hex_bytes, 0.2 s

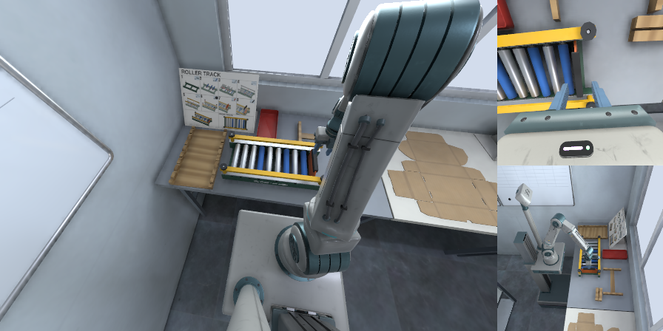R 310 569 419, 0 100 0, 99 0 -14, 44. Base. Camera 732, 0 85 52, 100 0 0

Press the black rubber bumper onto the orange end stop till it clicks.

7FF8AA6277FF8078026D0800800800
